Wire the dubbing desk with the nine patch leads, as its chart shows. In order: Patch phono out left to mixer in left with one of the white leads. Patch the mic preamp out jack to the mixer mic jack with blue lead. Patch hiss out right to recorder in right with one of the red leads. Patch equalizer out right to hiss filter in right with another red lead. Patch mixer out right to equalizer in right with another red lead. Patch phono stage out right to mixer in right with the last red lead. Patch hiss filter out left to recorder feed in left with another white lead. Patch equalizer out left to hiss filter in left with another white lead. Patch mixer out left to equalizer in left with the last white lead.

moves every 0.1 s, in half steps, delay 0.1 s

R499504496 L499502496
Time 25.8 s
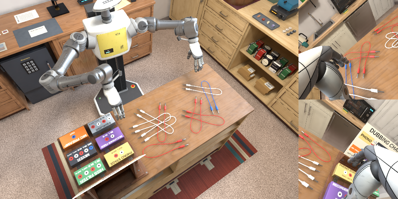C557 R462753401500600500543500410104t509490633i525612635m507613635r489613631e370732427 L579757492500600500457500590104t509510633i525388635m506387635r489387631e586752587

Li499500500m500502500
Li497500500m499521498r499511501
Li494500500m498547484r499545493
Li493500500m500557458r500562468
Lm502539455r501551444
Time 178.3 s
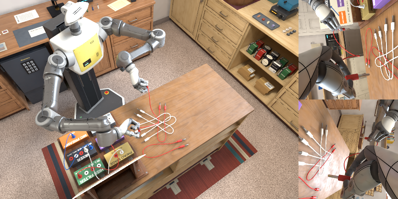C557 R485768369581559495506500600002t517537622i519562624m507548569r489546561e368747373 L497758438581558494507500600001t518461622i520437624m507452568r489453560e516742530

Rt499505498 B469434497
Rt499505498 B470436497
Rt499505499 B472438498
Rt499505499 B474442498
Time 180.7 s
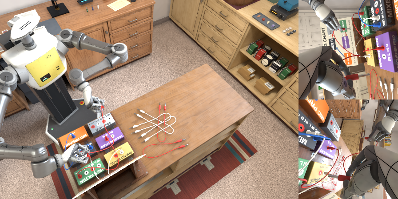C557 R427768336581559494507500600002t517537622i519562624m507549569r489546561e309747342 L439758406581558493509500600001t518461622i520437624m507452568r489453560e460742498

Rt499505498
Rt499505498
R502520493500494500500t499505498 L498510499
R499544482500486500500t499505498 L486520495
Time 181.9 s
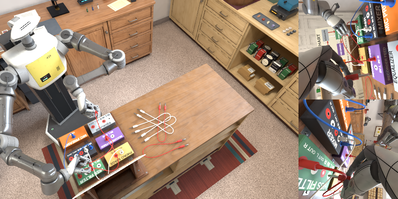C557 R425791331580559510488500599002t517537622i519562624m507548568r489546560e321757346 L429768403581559492510500600001t518461622i520437624m507452568r489453560e456749490

Rm500500501
hold
R503502497505500505500
R501502496510500508500
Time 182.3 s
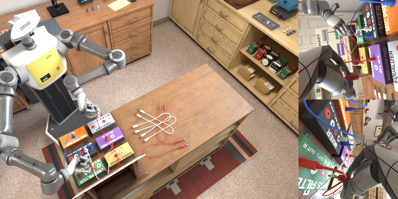C557 R425791331580560510488499599002t517537622i519562624m507548569r489546561e322757346 L429769402580559492510500600001t518461622i520437624m507452568r489453560e456749490

R503510495
R505520497
R506522498
R504518499
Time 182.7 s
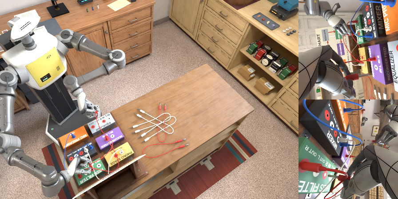C557 R425793331578561512488495599002t517537622i519562624m507548569r489546561e324758346 L429769402580559492510500600001t518461622i520437624m507452568r489453560e456749490

R508510500
R513506501
R521502503
R524504504
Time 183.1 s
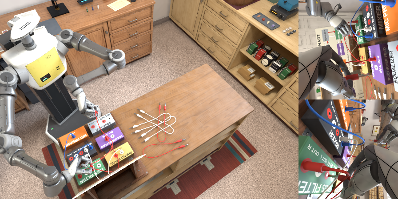C557 R427794331578561512488495599002t517537622i519562624m507548569r489546561e325759347 L429768402580559492510500600001t518461622i520437624m507452568r489453560e456749490

R517502504
R506502498
R492500492
R485500489
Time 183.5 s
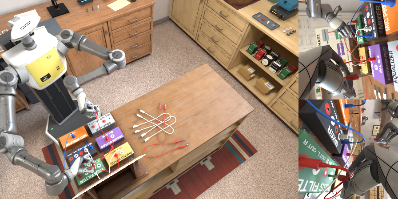C557 R428794332578561512488495599002t517537622i519562624m507548569r489546561e326759347 L429769402580559492510500600001t518461622i520437624m507452568r489453560e456749490

R487502491502500499500
R497506495
R501512496
R503516497
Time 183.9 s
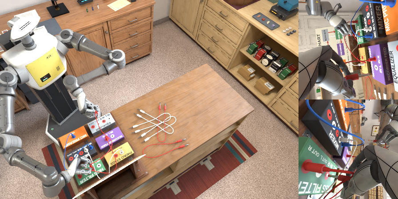C557 R425794331578561513488495599002t517537622i519562624m507548569r489546561e324759347 L429769402580559492510500600001t518461622i520437624m507452568r489453560e456749490

R503518497
R506518498
hold
R505508497
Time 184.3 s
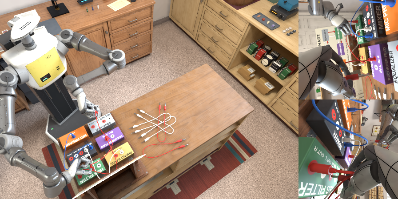C557 R425797331578561513488495599002t517537622i519562624m507548569r489546561e324761347 L429769402580559492510500600001t518461622i520437624m507452568r489453560e456749490

Rt501506498i501494497
hold
Rt501508497i502492496r500500501
R503506497t502516494i503484492m500499502
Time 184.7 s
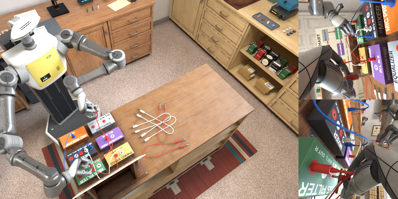C557 R425797331578561513488495599002t517537622i519562624m507548569r489546562e324761347 L429769402580559492510500600001t518461622i520437624m507452568r489453560e456749490

R503510497t503526489i505476485m500499501
R503516497t504533483i506470478r500500499
R505522497t505535480i508468474m500501498
R506526498t505535480i508468475e482500494
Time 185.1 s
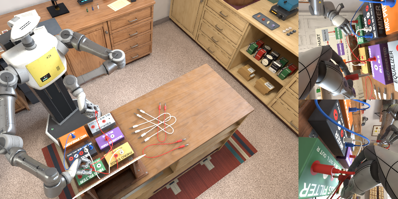C557 R425799331578561512488495599000t518539622i519561623m507548570r489546561e325761347 L429768403580559492510500600001t518461622i520437624m507452568r489453560e456749490

R504528499t505535480r500501499e480504495
R503532497t505535480m500500499
R503536497t505535480
R503538497t505535480
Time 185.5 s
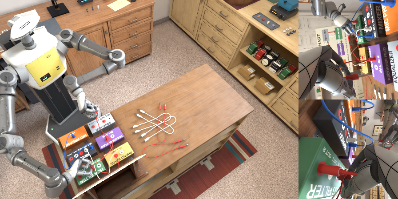C557 R425802331578561512488496599000t518539622i519561623m507548568r489547561e325762348 L429768403580559492510500600001t518461622i520437624m507452568r489453560e456749490

R503538497t505535480
R503534497t505535480
Rt505535480
Rt505535480
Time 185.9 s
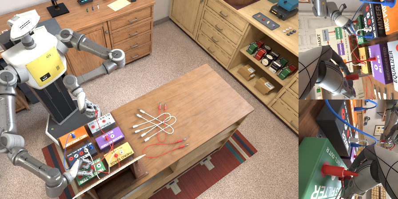C557 R425803331578562511489497599000t518539622i519561622m507548568r489547561e326762348 L429768403580559492510500600001t518461622i520437624m507452568r489453560e456749490

Rt505535480
Rt504535481i507469477
R503526497504500499500t503526488i505477485m500499503r500499502
R505520497502500499500t500508497i501494496m500499506r500497507
R505512497t499494500i499508501m500498509r500499507
R505506497t499492501i499510502m500500508r500499506
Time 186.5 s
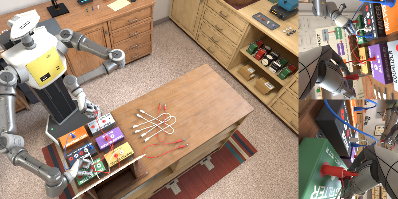C557 R425803331577563510489497599001t518538621i519562622m507547572r489545565e325762348 L429769403580559492510500600001t518461622i520437624m507452568r489453560e456749490

R505502497501500498500t498492501i498511502r500499505 L501504498
R501496498t499494501i499505501m500500502 L498506499500502500500
R490478494i500501500m499500502 L488512495
R482454488i500498499e456472482 L477520491500504500500
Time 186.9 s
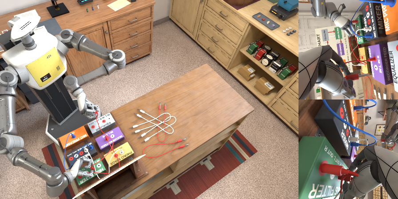C557 R426801331577563510489497599014t516529622i518572624m507547579r489544571e323761347 L429769402580559492510500599001t518461622i520437624m507452568r489453560e456749489

R474434478 L461536485498506501500
R468422471t500501500i500499500 L450552482498508501500
R466418463499502498500t500502500 L456572482500508500500
R466420457499504498500 L470586487500506500500e480542478
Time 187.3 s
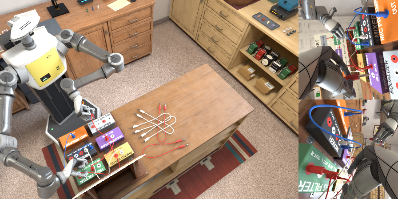C557 R419787326578562510489497599014t516529623i518571624m506547580r489544571e318754344 L420777399580559488515500599001t518461622i520437624m507452567r489453560e452756483

R467424461499510496500t500502500 L486578493
R467428469499514496500e428458486 L496560499
R473440482497516497500 L502532499
R480456493497514497500 L502514501
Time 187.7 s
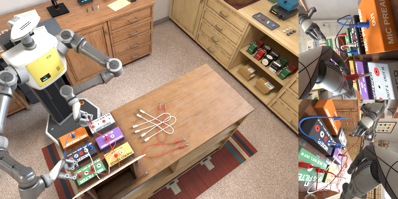C557 R411771319580560503497498600012t516531623i518571624m506547580r489544571e308746342 L416790398580559487516500599001t518461622i520437624m507452568r489453560e450762483

R491478498499510498500
R499492496499504498500
hold
R503502497
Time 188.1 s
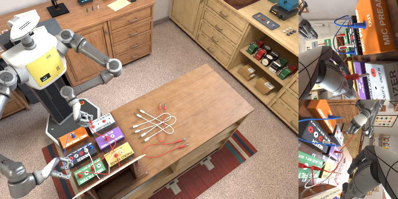C557 R409766318581559498503500600012t516531623i518571624m506547580r489544571e304745342 L416791398580559486516500599001t518461622i520437624m507452568r489453560e451763483

hold
hold
hold
hold
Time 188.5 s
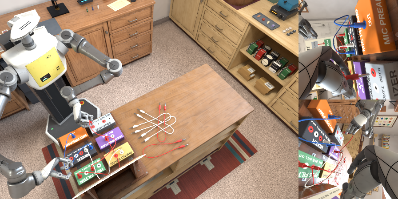C557 R409766318581559498503500600012t516531623i518571624m506547580r489544571e304745342 L416791398580559486516500599001t518461622i520437624m507452568r489453560e450763483

hold
L502502499
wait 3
L504508499494500500500
L504512501489500497500
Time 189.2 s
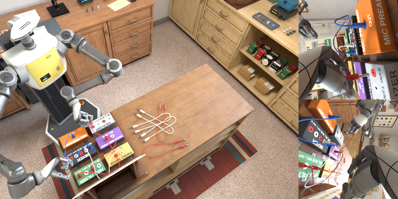C557 R409766318581559498503500600012t516531623i518571624m506547580r489544571e304745342 L416791398580559486516501599001t518461622i520437624m507452568r489453560e450763483

L505514503484500496500
L503514503484500494500
L502516501
L502516499
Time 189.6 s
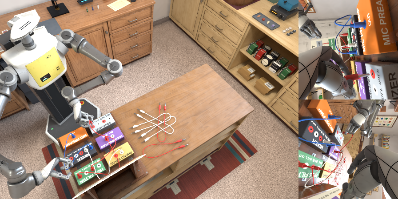C557 R409766318581559498503500600012t516531623i518571624m506547580r489544571e304745342 L416793398582554480517510598001t518461622i520437624m507452567r489453560e450767485

L504516499
L504518499
L504518501
L502518501
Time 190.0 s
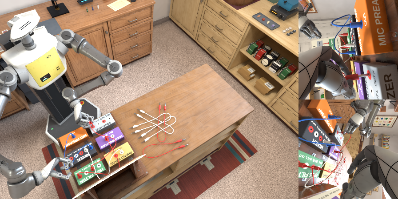C557 R409766318581559498503500600012t516531623i518571624m506547580r489544571e304745342 L416795398582554480517511598001t518461622i520437624m507452568r489453560e450768485

L502514499
hold
hold
hold
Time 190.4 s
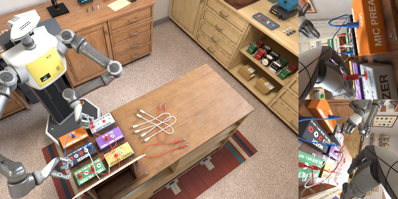C557 R409766318581559498503500600012t516531623i518571624m506547580r489544571e304745342 L416797398582554480517511598001t518461622i520437624m507452568r489453560e450769485

L504506501t502481492i503520489m500500502r500501502
L504510501t504470484i506529479
L504516499t504465481i507533475m500500501r500500501
L502522499t505465481m500500499
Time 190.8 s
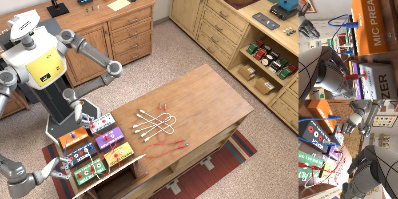C557 R409766318581559498503500600012t516531623i518571624m506547580r489544571e304745342 L417798398582554480517511598000t518460621i519437623m507452569r489454561e450770486

L502528499t504466482r500500499e497506497
L504528499t504467482r500500499
L504530499t504467482
L502536499t504467482
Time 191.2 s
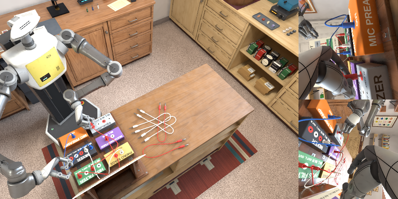C557 R409766319581559498503500600012t516531623i518571624m506547580r489544571e304745342 L417800398582554480516511598000t518459620i519437623m507452568r489454560e450771486

L501538498t504467482
L501532498t504467482
L501532498t504467482
L501530498502502501500t504467483
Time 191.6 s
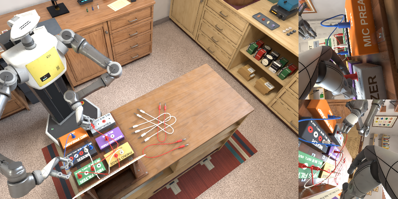C557 R409766319581559498503500600012t516531623i518571624m506547580r489544571e304745342 L417803398582553480516511598000t518459620i519437623m507452568r489454560e449773486

Lt504467483
Lt504467483
Lt504467483i508533476
L501520498t502476489i505525484m500500502r500501502
R506504498 L502514499t500494498i502508495m500501507r500501506
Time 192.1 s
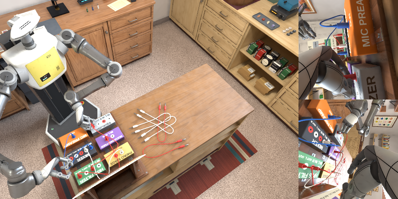C557 R409766319581559498503500600012t516531623i518571624m506547580r489544571e304745342 L417803398582554480517511598000t518460620i519437623m507452569r489454561e449773487

R509502510500498500500 L502510499500500500500t498508502i499494500m500500508r500504508
R511498528500496500500 L502504499t498510502i498492500m500500507r500502508
R515494556500492500500 L504498501t498510502i498492501m500500502
R516492577500490500500e460490498 L501490504t499504501i499496501m499500502
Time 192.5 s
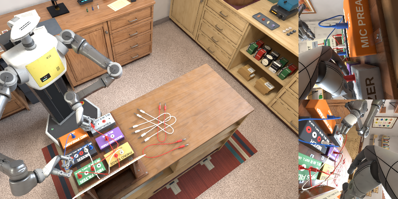C557 R410765324581559500500500600012t516531623i518571624m506547580r489544571e302746342 L417803398582554480517511598013t516469622i518429623m507452577r489457570e449773487

R518492584500490500500e465488499 L494472508i500500501m499501503e501478487
R518494578500490500500e471490499 L485448514502500499500t500499500i500501500m500500502
R516496570501490498500e477494500 L482428527504500499500m500500502
R515496564501492498500e477496500 L484420541504502501500
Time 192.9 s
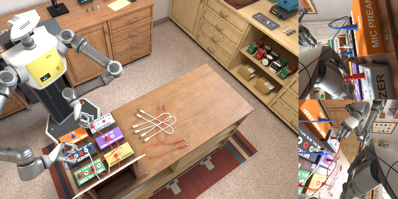C557 R413763341581558505493500600012t516531623i518571624m506547580r489544571e300745342 L414793401582554480517510598013t516470623i518429624m507453579r489457571e450767485

R516496562502494499500e481492499 L496426549505504511500
R516496562500494500500 L506440548507506521500
R516496560500492500500 L518456545510508530500
R515494558 L522466538511508534500
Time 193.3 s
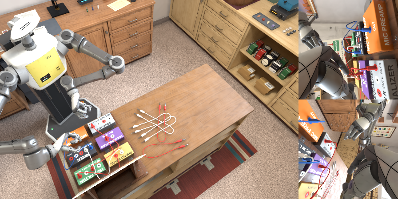C557 R416762354581558509489500599012t516531623i518571624m506547580r489544571e300744342 L413780411573565479521508597013t516470623i518429624m507453580r489457571e456761493

R515496556502494499500 L525478535511510534500
R514498554502494499500 L529482532511510534500
R514498554501492498500e494488500 L533488533511510534500
R514498552 L537494530511510536500
